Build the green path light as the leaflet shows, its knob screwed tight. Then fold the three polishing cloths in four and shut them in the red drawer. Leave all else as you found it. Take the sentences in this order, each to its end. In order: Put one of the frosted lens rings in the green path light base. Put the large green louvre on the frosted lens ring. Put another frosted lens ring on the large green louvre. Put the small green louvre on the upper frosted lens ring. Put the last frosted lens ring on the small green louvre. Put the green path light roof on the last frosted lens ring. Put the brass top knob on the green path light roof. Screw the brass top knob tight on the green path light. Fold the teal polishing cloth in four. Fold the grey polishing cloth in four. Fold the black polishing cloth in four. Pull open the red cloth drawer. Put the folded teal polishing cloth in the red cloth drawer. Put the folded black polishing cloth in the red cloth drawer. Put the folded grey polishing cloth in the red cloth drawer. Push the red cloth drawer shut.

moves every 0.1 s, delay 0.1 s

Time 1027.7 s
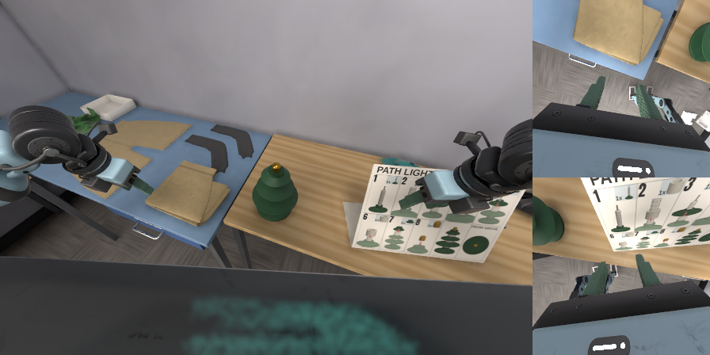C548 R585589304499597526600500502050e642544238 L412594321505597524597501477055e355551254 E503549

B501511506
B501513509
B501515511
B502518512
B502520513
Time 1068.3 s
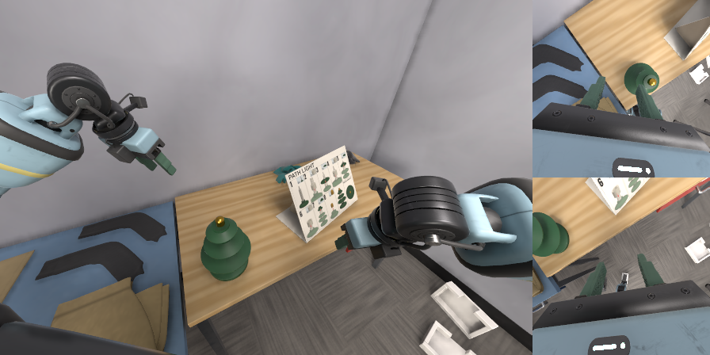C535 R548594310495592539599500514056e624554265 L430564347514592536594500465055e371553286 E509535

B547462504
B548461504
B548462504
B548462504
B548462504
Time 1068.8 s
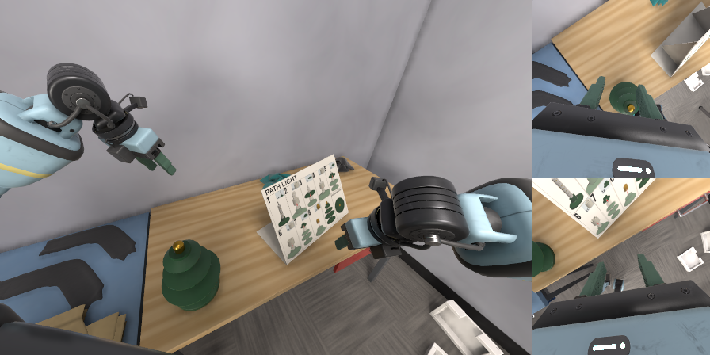C535 R548594310494592538599500514056e624554265 L430564347514592536594500466055e371553286 E509535

B547462504
B546463504
B544465504
B542466504
B540468503
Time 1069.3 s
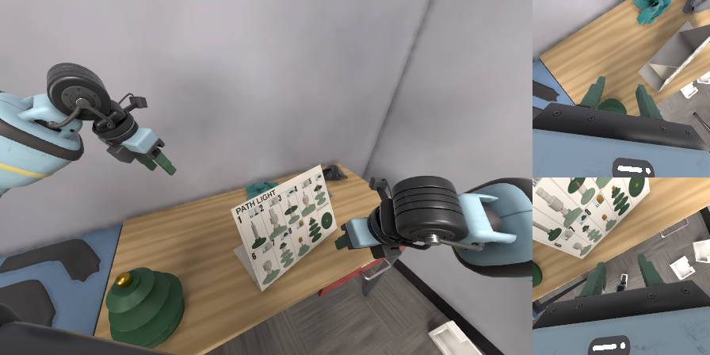C535 R548594310494592538599500514056e624554265 L430564347514592536594500466055e371553286 E509535

B538470503
B535472503
B532475503
B528478502
B525480502
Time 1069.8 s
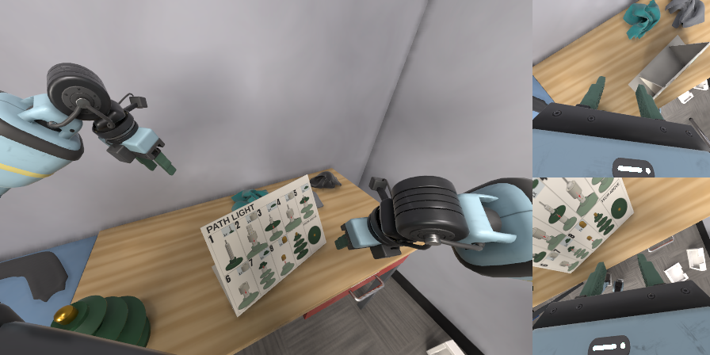C535 R548594310494592538599500514056e624554264 L430564347514592536594500466055e371553286 E509535

B521483502
B517486502
B513490501
B508493501
B504497500
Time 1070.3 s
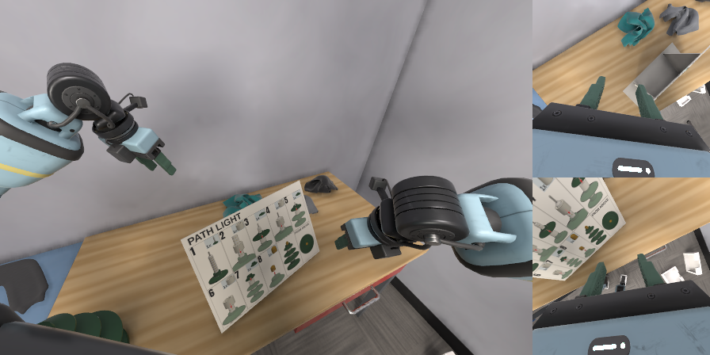C535 R548594310494592538599500514056e624554264 L430564347514592536594500466055e371553285 E509535

hold
hold
hold
hold
L501503502
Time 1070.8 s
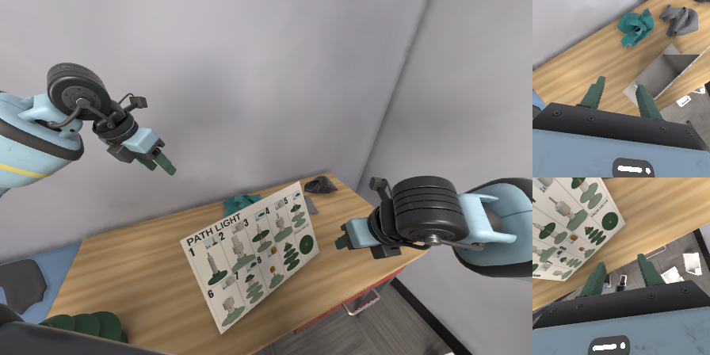C535 R548594310495592538599500514056e624554265 L430564347514592536594500465055e371553286 E509535

L504516510
L506529518501501499500
L507536523502501499500
L508537523
L509536522502501499500
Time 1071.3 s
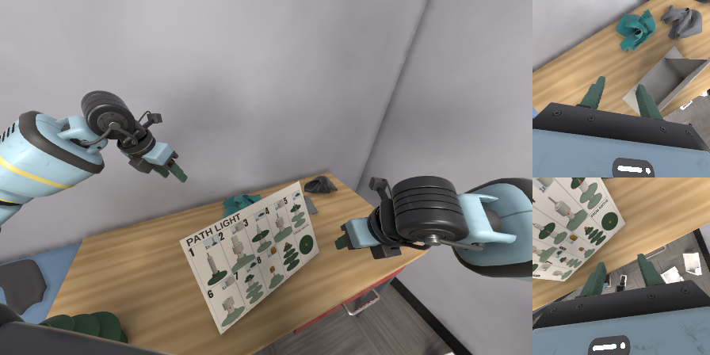C535 R548594310495592538599500514056e624554265 L433579356515592537594500465055e373560288 E509535

L508536522503501499500
L507536523
L508537523502500499500
L508537523502501499500
L508536522
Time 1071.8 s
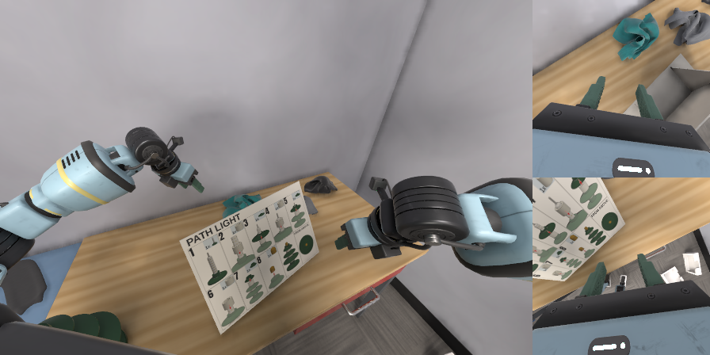C535 R548594310495592538599500514056e624554265 L437599368517590540593499463055e378568290 E509535

L508536522502501500500
L508536523
L508536523502500499500
L508536523502500499500
L508536522502501499500
